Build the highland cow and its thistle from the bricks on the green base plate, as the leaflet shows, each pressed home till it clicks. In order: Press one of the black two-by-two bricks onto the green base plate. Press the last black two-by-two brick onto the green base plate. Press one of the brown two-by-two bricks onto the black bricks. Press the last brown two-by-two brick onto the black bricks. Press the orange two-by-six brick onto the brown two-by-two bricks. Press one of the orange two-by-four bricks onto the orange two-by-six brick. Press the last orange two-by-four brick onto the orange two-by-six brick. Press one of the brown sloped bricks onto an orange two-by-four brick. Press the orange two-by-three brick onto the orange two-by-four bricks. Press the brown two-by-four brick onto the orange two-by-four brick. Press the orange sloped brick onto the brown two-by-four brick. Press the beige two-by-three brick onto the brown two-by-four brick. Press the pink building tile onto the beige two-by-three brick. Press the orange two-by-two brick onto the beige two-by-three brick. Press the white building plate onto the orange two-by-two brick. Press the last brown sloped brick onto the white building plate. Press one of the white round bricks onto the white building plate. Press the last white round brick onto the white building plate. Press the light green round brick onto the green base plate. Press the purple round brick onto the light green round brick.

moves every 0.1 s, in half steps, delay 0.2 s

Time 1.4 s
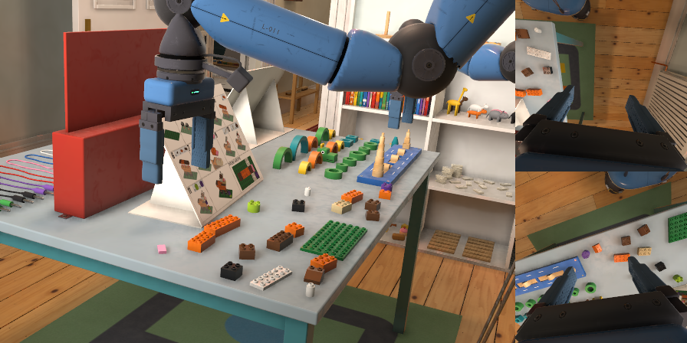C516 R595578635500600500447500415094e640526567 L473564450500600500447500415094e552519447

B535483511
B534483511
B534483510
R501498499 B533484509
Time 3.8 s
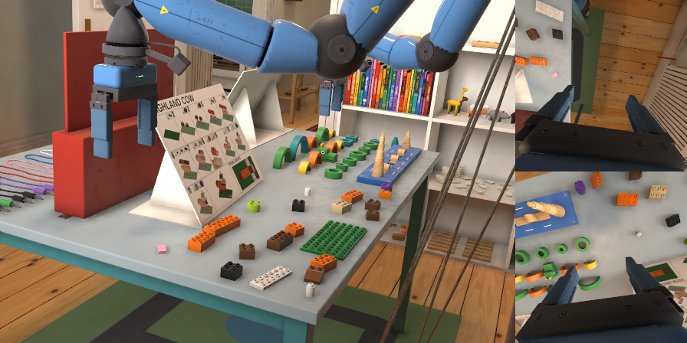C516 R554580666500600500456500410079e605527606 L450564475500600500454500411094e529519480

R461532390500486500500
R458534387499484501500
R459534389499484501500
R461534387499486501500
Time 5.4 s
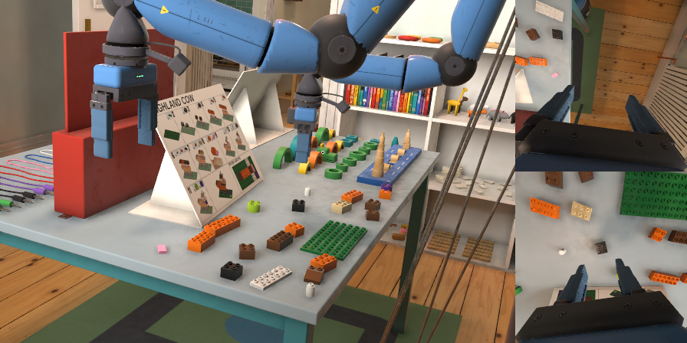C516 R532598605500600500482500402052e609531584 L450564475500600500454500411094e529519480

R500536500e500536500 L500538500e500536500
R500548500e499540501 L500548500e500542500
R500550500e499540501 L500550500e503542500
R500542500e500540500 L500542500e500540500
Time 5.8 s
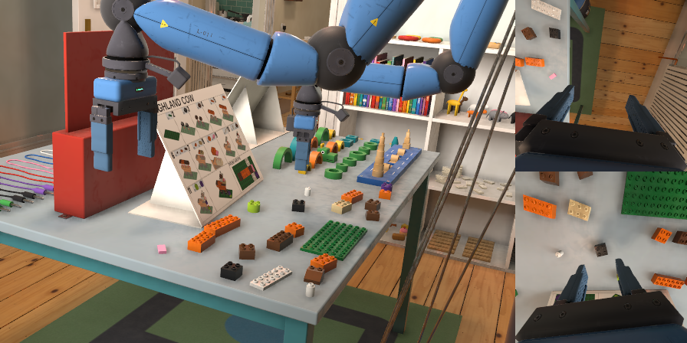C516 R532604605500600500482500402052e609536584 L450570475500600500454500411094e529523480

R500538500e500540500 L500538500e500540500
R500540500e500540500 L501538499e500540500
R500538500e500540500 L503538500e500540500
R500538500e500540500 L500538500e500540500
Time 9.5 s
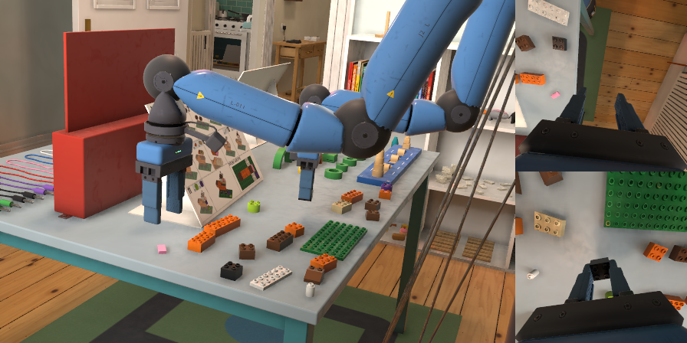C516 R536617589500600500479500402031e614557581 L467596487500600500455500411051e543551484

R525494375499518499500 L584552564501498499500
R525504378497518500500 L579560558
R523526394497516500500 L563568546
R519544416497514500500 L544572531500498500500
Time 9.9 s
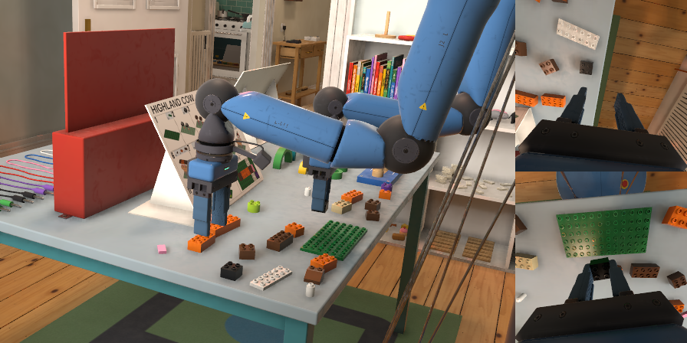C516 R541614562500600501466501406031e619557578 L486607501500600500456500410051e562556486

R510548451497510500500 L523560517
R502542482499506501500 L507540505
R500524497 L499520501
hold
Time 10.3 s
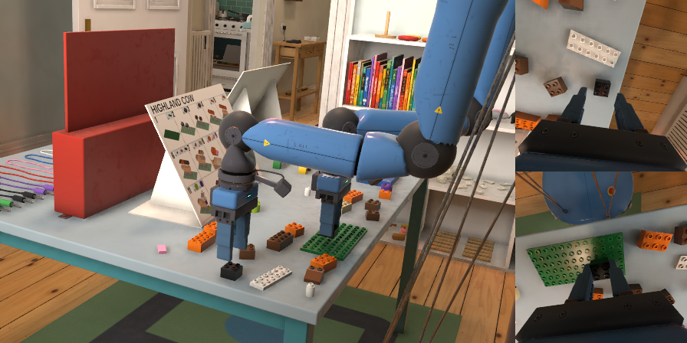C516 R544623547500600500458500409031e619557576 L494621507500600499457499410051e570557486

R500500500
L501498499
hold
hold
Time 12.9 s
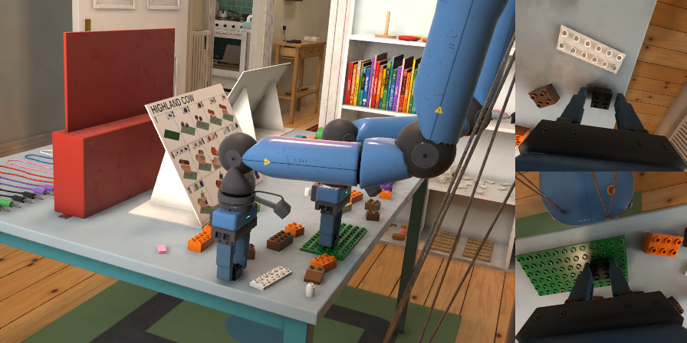C516 R545628547500600500457500409031e618557576 L494629506500600501458501409051e570557486

L501498499500500500460
L501498499500500500467
hold
hold
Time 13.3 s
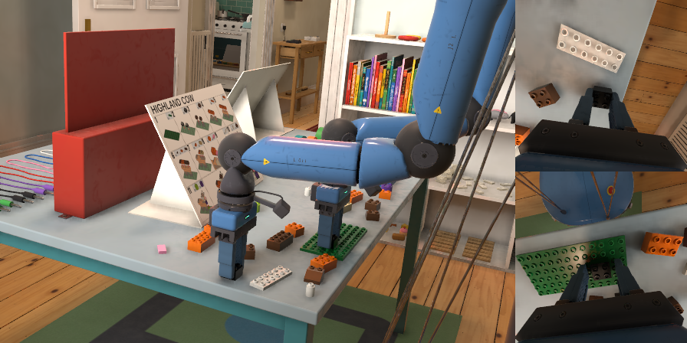C516 R545627547500600500457500409049e618557576 L494629506500600501458501409030e570557486

hold
hold
L500500500
hold
hold
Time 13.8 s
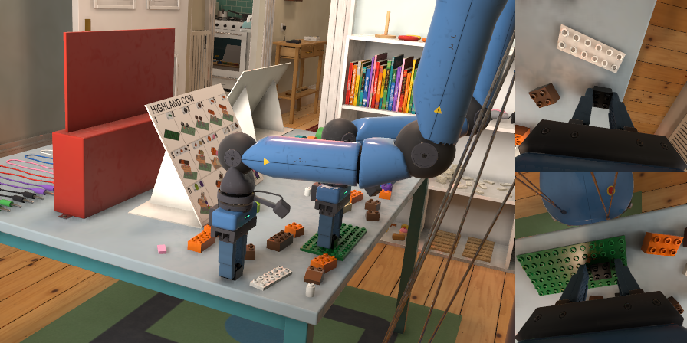C516 R545627547500600500457500409049e618557576 L494629506500600501458501409030e570557486

L503500500
hold
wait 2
R500486500 L500484500
R503468503500498500503 L503466503499500501500
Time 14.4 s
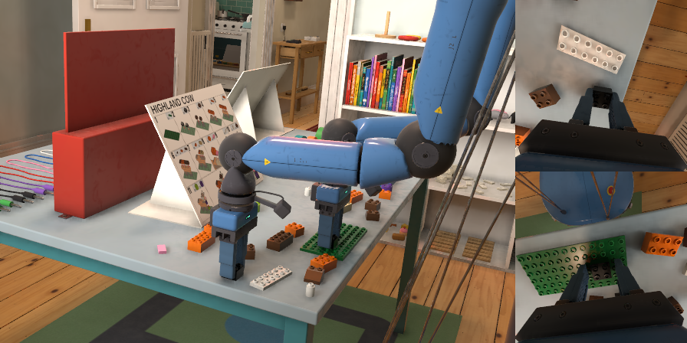C516 R545627547500600500457500409049e618557576 L494629506500600501458501409030e570557485

R512448519500484500500 L519452518
R523438541500470500500 L539448538
R537448569500456500500 L563458559
R550466592500446500500 L578474575
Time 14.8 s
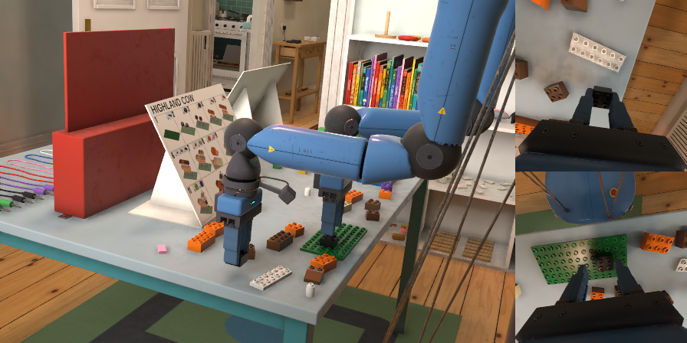C516 R546619550500600500465500406052e621558577 L497621509499600500458500409030e573558485

R555480604501444499500 L585484583
R557486605503442500500 L588490583
R555490604503442500500 L588492583
R555492604503442500500 L588492583
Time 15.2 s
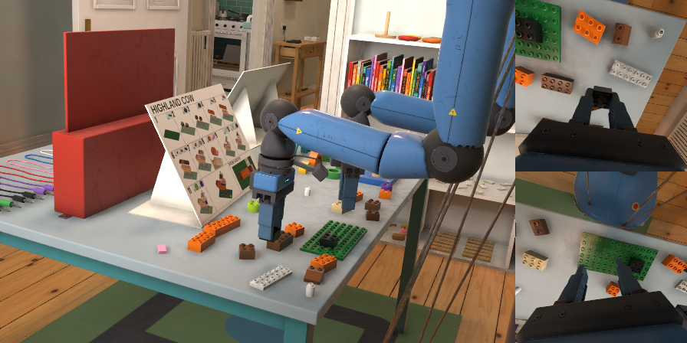C516 R557612570500600499504499400052e634558580 L514615525499600499458499409030e580558482

R557494605501442499500 L588492583
R557496605501442499500 L586494581
R557502605503442500500 L586500584500502497500
R557514602503444500500 L583510581
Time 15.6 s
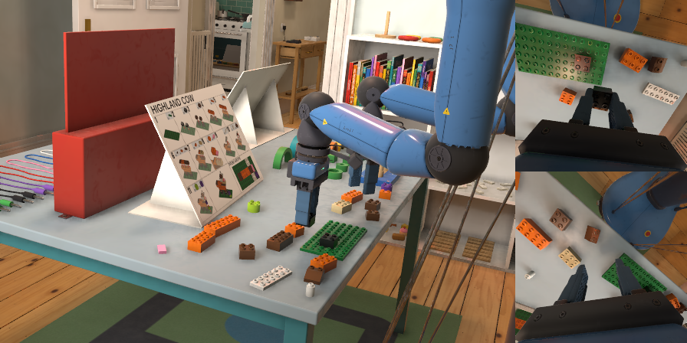C516 R569610592500600499546499411052e646556576 L533614543499600500458499409030e581558480

R545534586503448500500 L570530569
R533550564501454499500 L554548551
R518550535501470499500 L530548530
R506540513503486500500 L511538512
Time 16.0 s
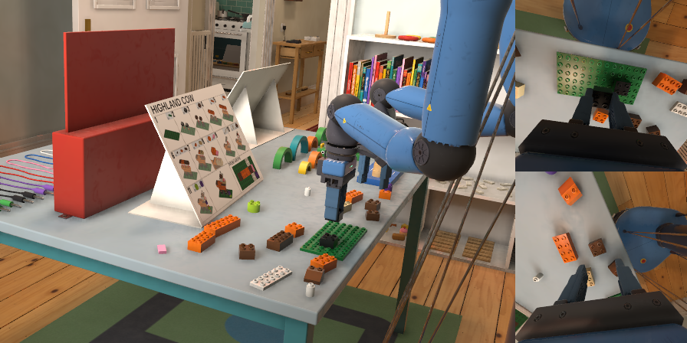C516 R579615612499600499577500437052e646555567 L549618559499600499457499410030e578558484

R501522501 L501522501
hold
hold
hold
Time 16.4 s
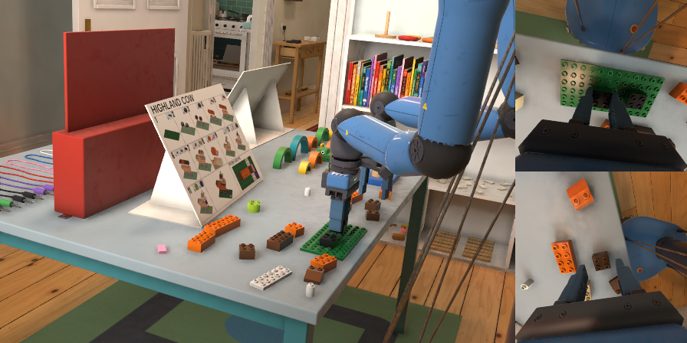C516 R581622615500600500583500445052e644555566 L551625562500600500457500410030e577558487

L500504500
L500508500
L500508500
L500506500
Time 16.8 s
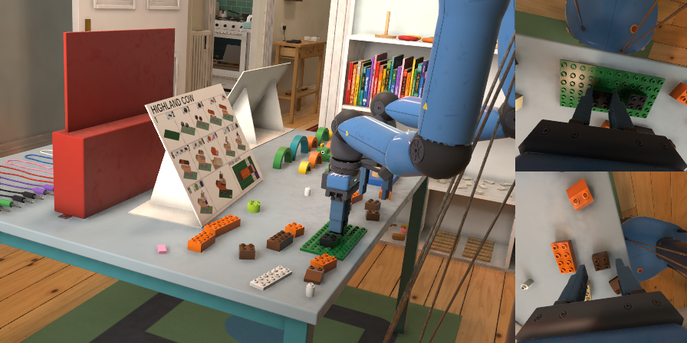C516 R581622615500600500583500445052e644555566 L552625562500600500457500410030e577558487

L501508499
L501510499
L500510500
L499516499
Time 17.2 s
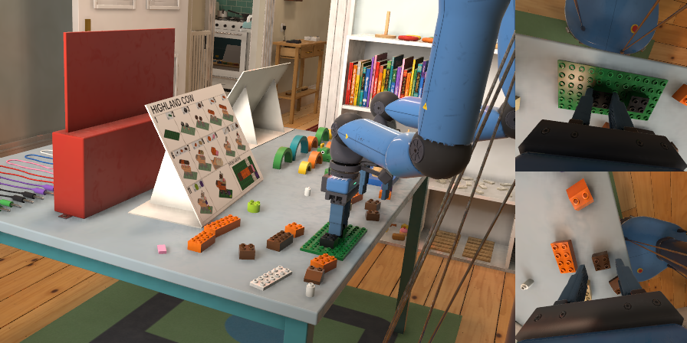C516 R581622615500600500583500445052e644555566 L552627562500600500457500410030e577558487

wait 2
L500510500500500500500
hold
L500510500500500500508
L500506500
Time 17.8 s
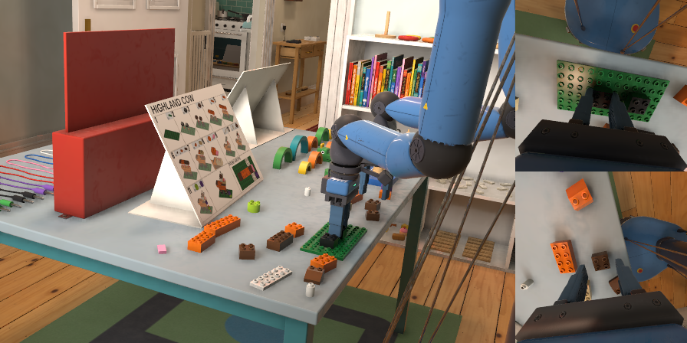C516 R581622615500600500583500445052e644555566 L552628562500600500457500410030e577558487

L500500500500500500518
hold
hold
L500498497
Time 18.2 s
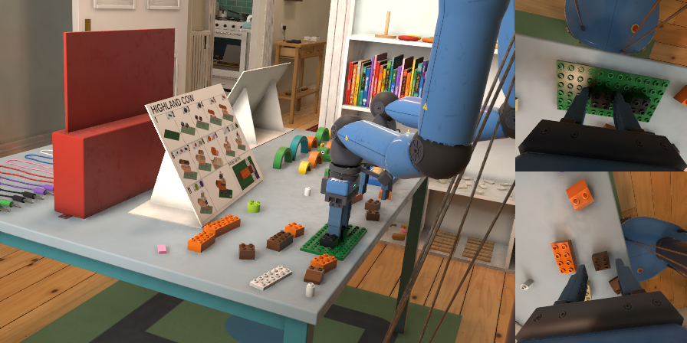C516 R581622615500600500583500445052e644555566 L552628562500600500457500410048e577558487

hold
hold
hold
R501518501500496500500
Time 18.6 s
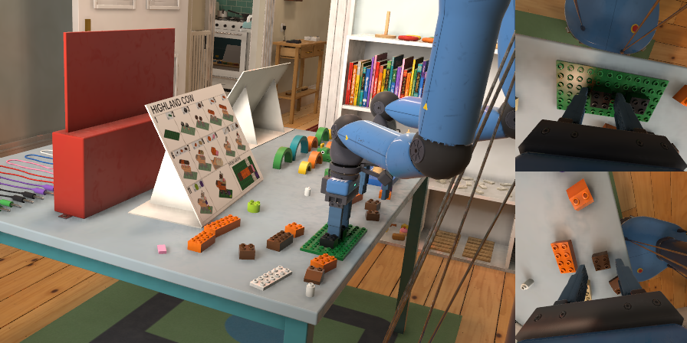C516 R581622615500600500583500445052e644555566 L552628561500600500457500410048e577558487

R501534501500494500500
R501534501500494500500
R503526500500494500500
R501514499
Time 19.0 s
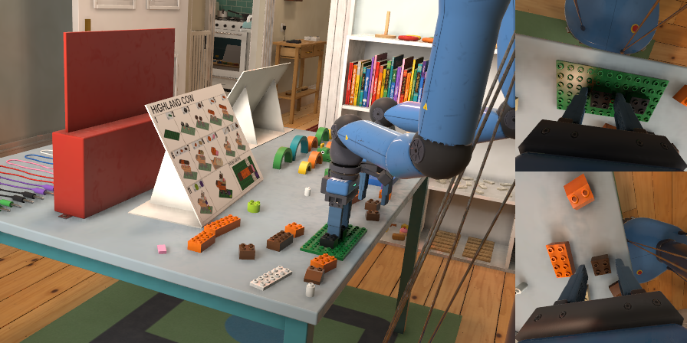C516 R581626615500600500585500447052e644555567 L552628561500600500457500410048e577558487

hold
R500500500
R500500500500498500460
R500500500500500500460
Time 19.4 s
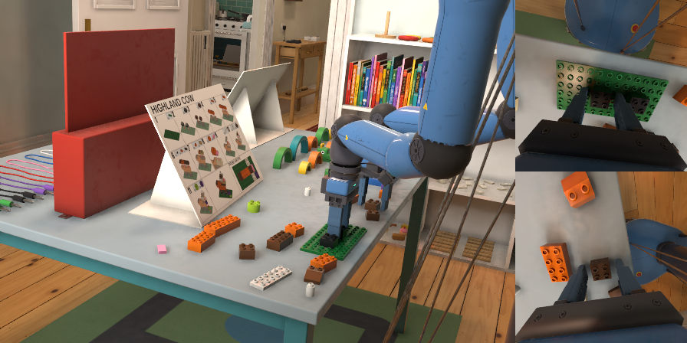C516 R581629615500600500586500449052e643556567 L552628561500600500457500410048e577558487

R500500500500500500460
hold
R500500500500500500460
R500498500500500500468
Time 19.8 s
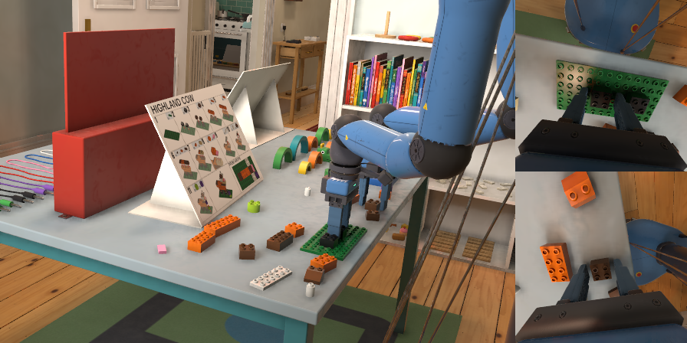C516 R581629615500600500586500449039e643556567 L552628561500600500457500410048e577558487

hold
hold
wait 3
R500486500 L500482500
R497466497 L497462497500502500500
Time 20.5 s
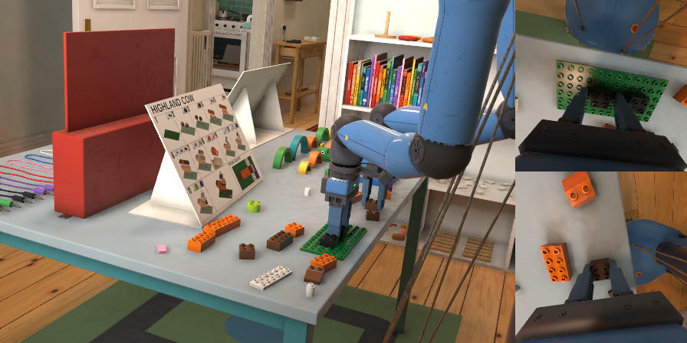C516 R581629615500600500586500449031e643556567 L552628561500600500457500410048e577558487

R490446482 L480442480500518500500
R481434461500498500500 L458434459500534500500
R467442433500496500500 L434452436500546500500
R452460411500496500500 L417478416500554500500
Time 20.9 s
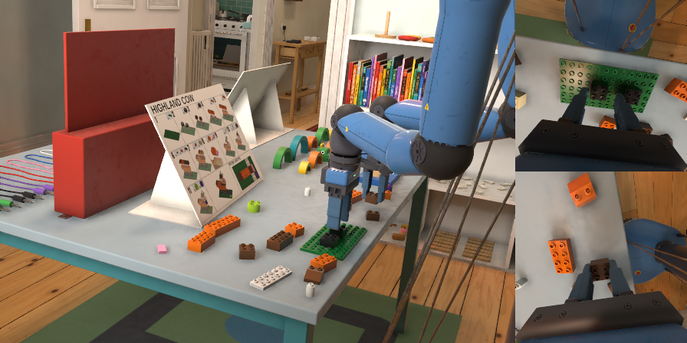C516 R580622614500600500586500449031e645555567 L550620560500600500452500412048e578558485

R445474399499496499500 L410498409499556501500
R443482395497496500500 L407510409499556501500
R443488395497496500500 L407516409499558501500
R443490395497496500500 L406516407499558501500
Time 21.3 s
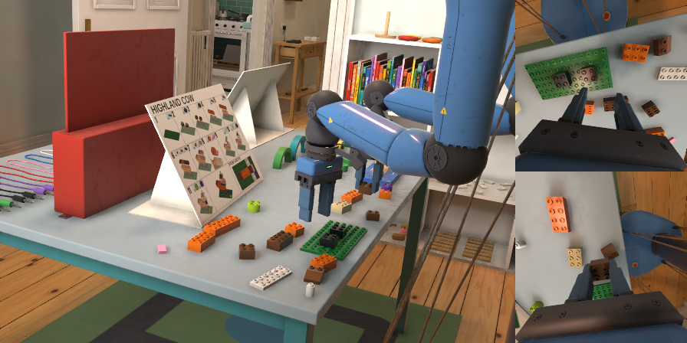C516 R571612596500600501588500452031e648555574 L533613543500600501423501436048e581558479

R442490393 L411514413499554501500
R442492393499496501500 L421514421499548501500
R442498393 L439512441497536503500
R445508396497496500500 L461508462497522503500
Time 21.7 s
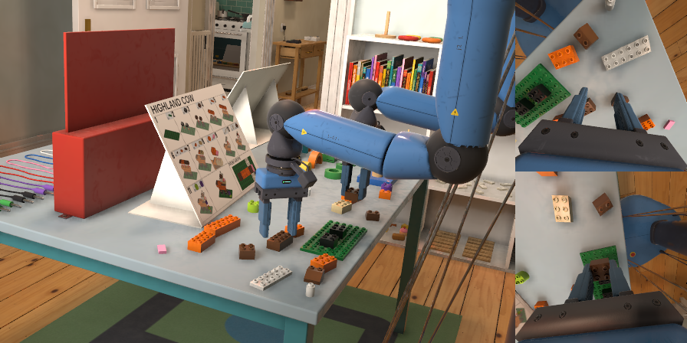C516 R559610573500600501589500454031e638557580 L514617524501600501404501473048e581558482

R452528414 L481504482499512501500
R464546436497498500500 L495500494
R482546465499498501500
R495538488
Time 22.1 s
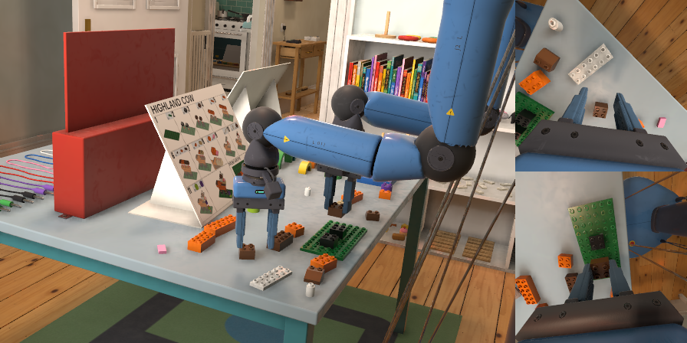C516 R547612552500600501590500457031e623558578 L504618515501600500400501492048e578558484

R500522497
hold
hold
R497504500
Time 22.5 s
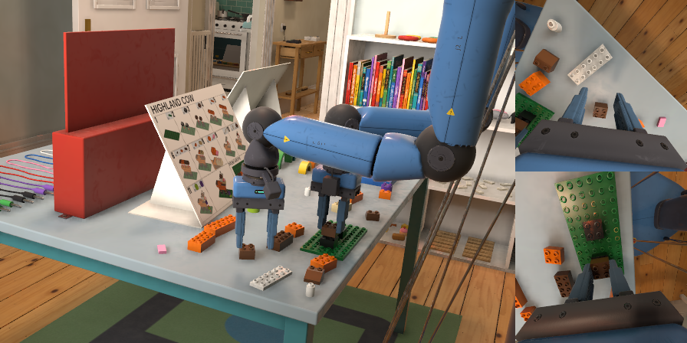C516 R545620547500600500590500457031e620557576 L504618515500600500400500493048e578558484

R496508498
R499508499
R500508500
R500512500
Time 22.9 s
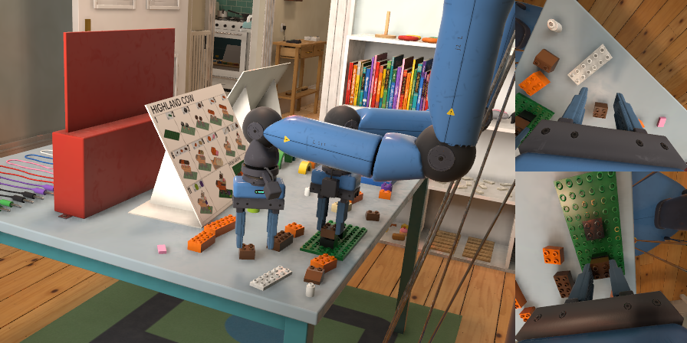C516 R545621547500600500590500457031e619557576 L504618515500600500400500493048e578558484

R500516500
R500522500500500500500
R500528500
hold
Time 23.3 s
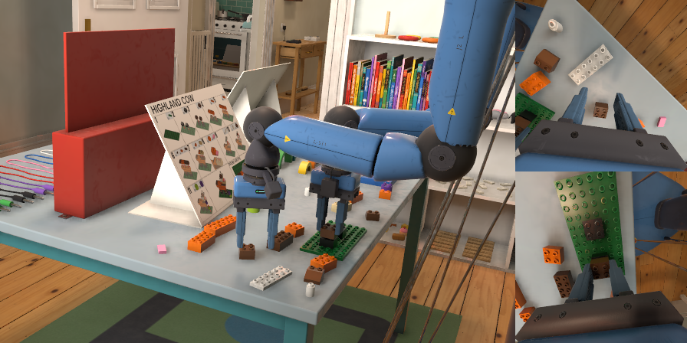C516 R545621547500600500590500457031e619557576 L505618515500600500400500493048e578558484

hold
R501518501
L497500500
R501516501
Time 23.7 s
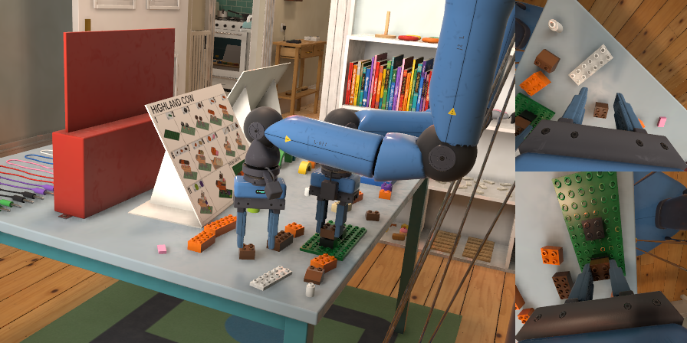C516 R544622547500600500591500457031e618557576 L505618515500600500400500493048e578558484

R501506501
R501494501
R501492501
hold
hold
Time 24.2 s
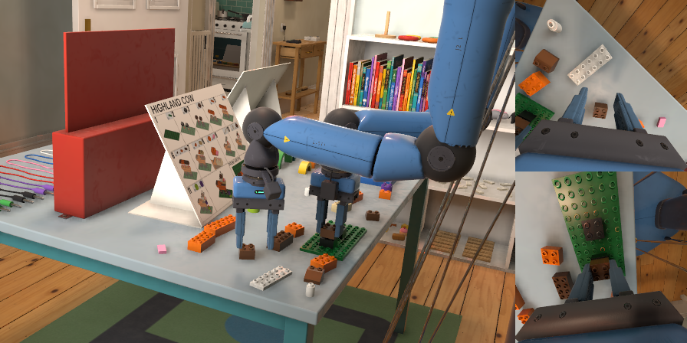C516 R544622547500600500591500457031e619557576 L504619514500600500400500493048e578558484

hold
R500502500
R500504500
R500504500
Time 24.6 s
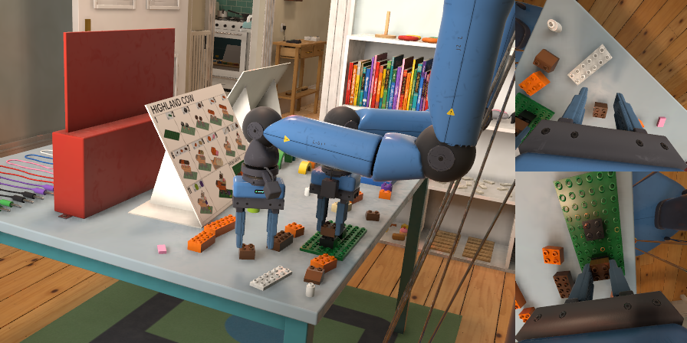C516 R545621547500600500591500457031e619557576 L504618515500600500400500493048e578558484

R500504500
R500506500
R500510500
R500512500
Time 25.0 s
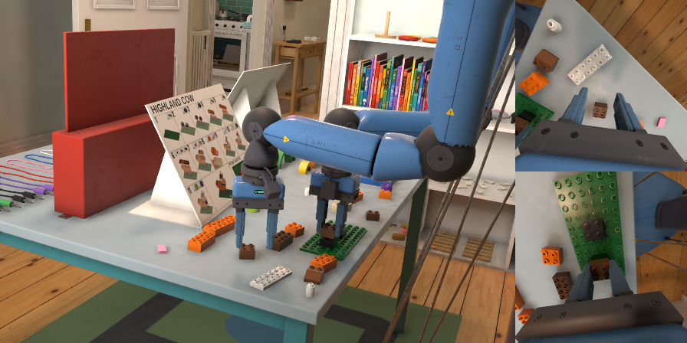C516 R545622547500600500591500457031e619557576 L504618515500600500400500493048e578558484

R500518500
hold
hold
R500506500500500500508
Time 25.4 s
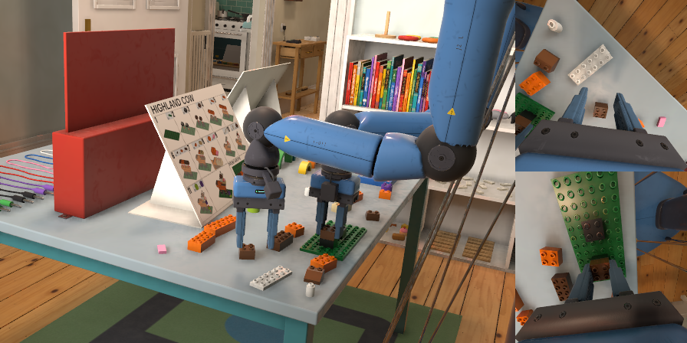C516 R545623547500600500591500458031e618557576 L504618515500600500400500493048e578558484

R500500500500500500518
hold
hold
hold
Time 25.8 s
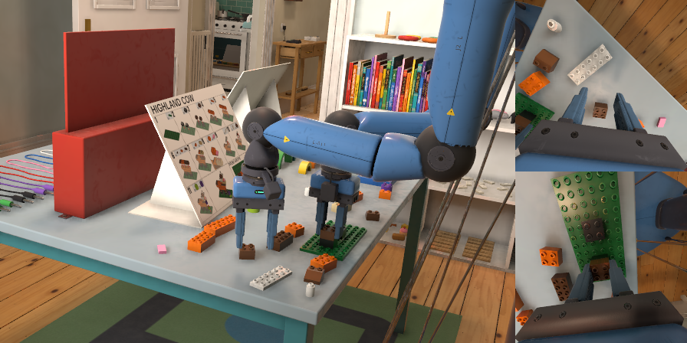C516 R544623547500600500591500458031e619557576 L504618515500600500400500493048e578558484

hold
hold
hold
hold
R500484500 L498496510500500500503
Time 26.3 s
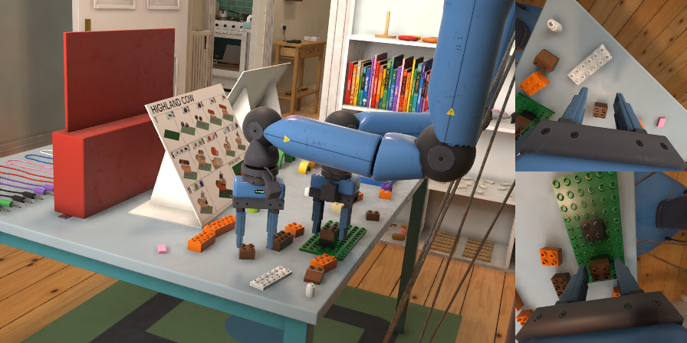C516 R545623547500600500591500458049e619557576 L504618515500600500400500493048e578558484

R500466503 L496490522
R497446521500502500500 L492484542
R493438544499504499500 L487482557
R490454576499506499500 L487502560
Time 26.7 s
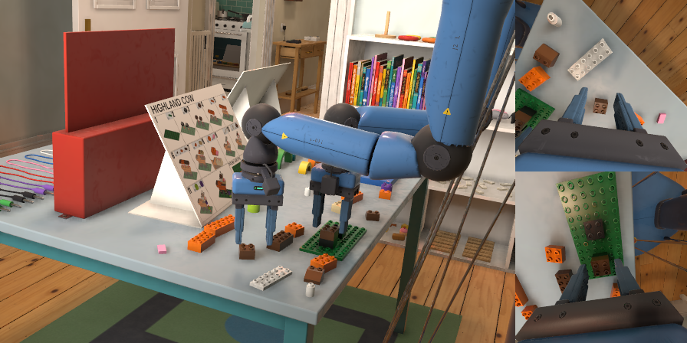C516 R544618547500600500590500457049e619557576 L504617518500600500400500493048e576558484

R486478604501506499500 L490526549
R484498617501506499500 L494532527
R484510617501506501500 L498524507
R484518617501508501500 L500514500
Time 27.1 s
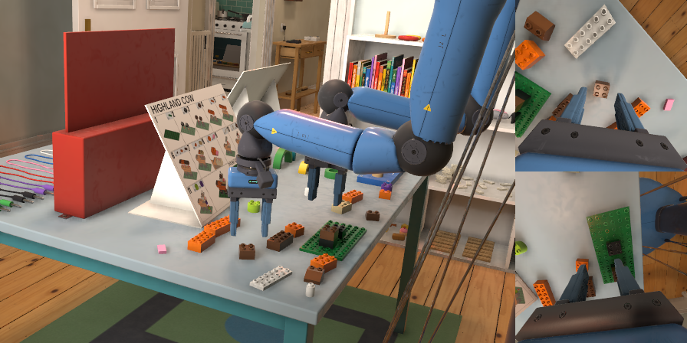C516 R542610566500600500589499454049e620558578 L501619529500600500400500493051e570557488

R484522617503508500500
R482520618503506500500
R482520618503506500500
R484520608500506500500
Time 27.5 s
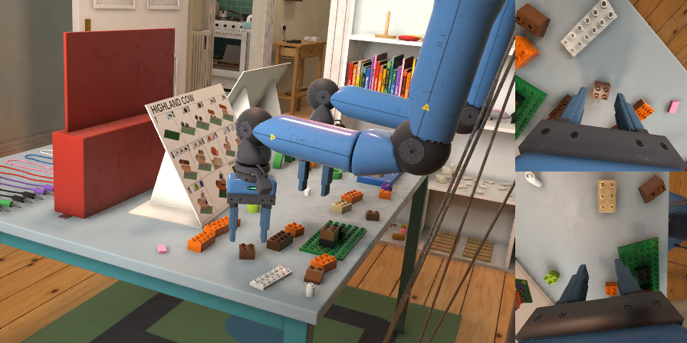C516 R538614591500600500586500449049e618557580 L501622530500600500400500493051e569557489

R486518596500506500500
R491512570503504500500
R493508544
R497504521
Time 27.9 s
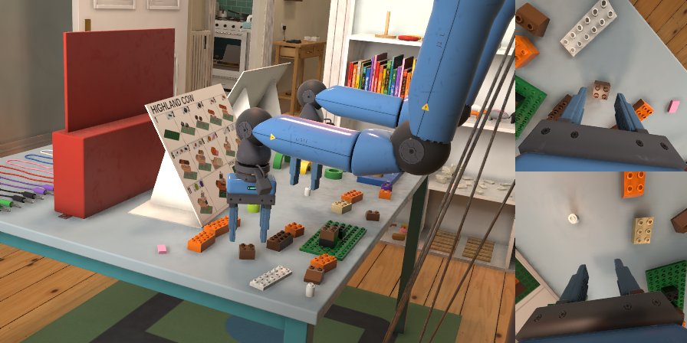C516 R535618613500600499584499445049e611556585 L501622530500600500400500493051e569557489

hold
hold
hold
L500518500500498500500
R500500500500502500500 L500534500
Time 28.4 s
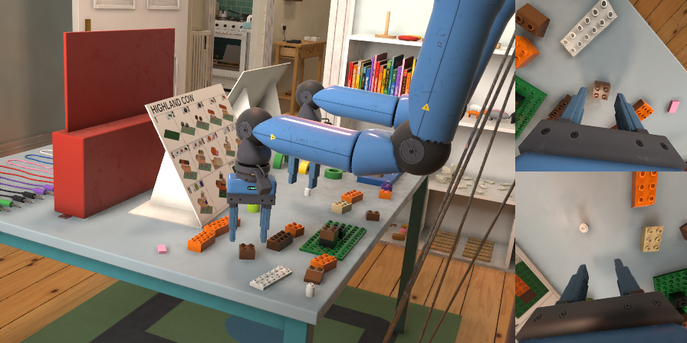C516 R535618617500600500584500445049e608555587 L501622530500600500400500493051e569557489

L500534500
L500526500500498500500
L501514499
hold
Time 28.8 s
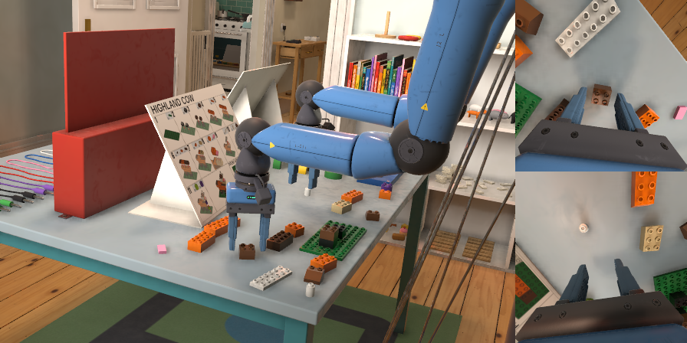C516 R535618617500600500583500444049e608555587 L501627530500600500400500492051e569557489

hold
L500500500501500501460
L500500500500500500460
L500500500500500500460
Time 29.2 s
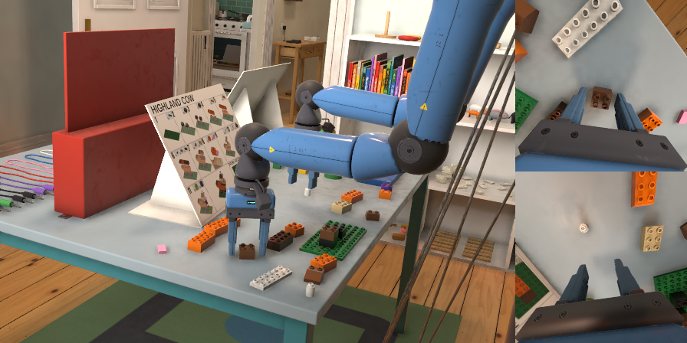C516 R535618617500600500583500444049e608555587 L501629530500600500400500491051e568557489

hold
L500500500500500500462
L500498500
hold
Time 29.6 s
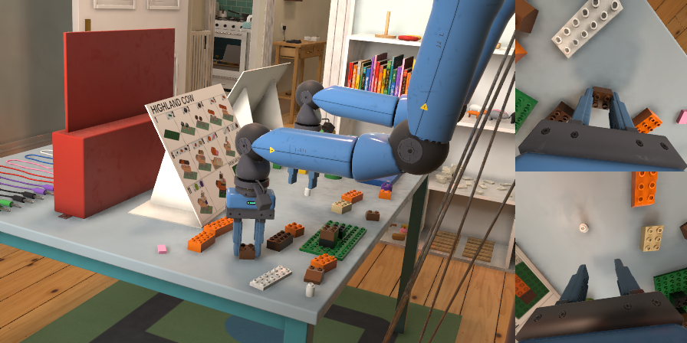C516 R535618617500600500583500444049e608555587 L501629530500600500400500491031e569557489

hold
hold
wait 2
L500482500
L505464503500502500500
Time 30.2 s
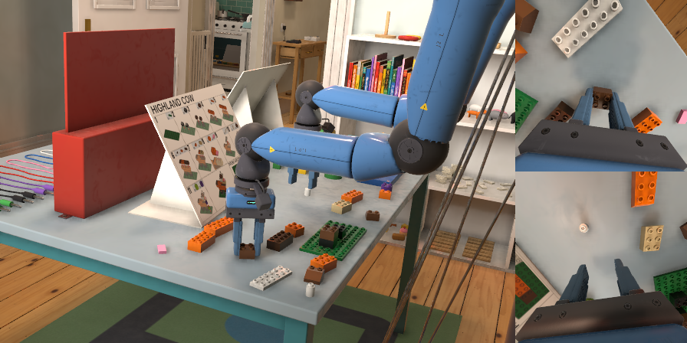C516 R535618617500600500583500444049e608555587 L501629530500600500400500491030e568557489

L526448517500510500500
L555440534500520500500
R500498500 L582448550500526500500
L599464562500528500500
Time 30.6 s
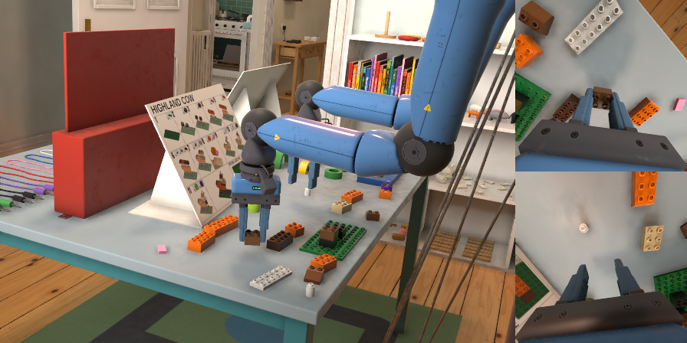C516 R534619617500600500583500444049e608555587 L505620532500600500400500496030e570557488

L607474565499528499500
L608478567500528497500
L608482570501528499500
L608492567501528499500
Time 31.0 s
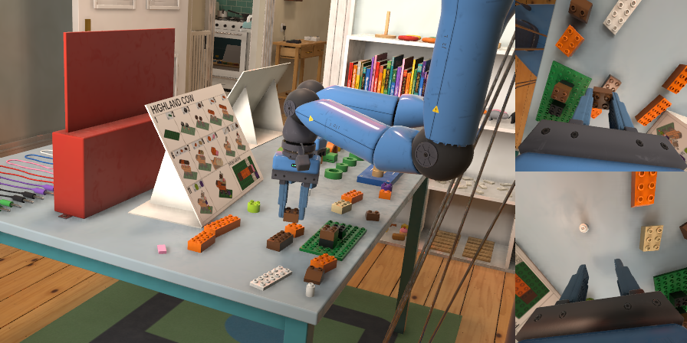C516 R535618617500600500583500444049e608555587 L526612545499600499401499517030e577558485

L596516559500528497500
L577538547500524497500
L544546528501516499500
L515540511501508499500
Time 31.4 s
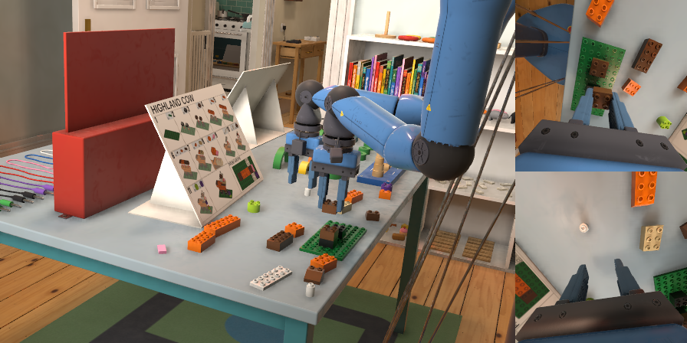C516 R534618617500600500583500444049e608555587 L548613559499600499407500537030e578558485

L501524501
hold
hold
hold
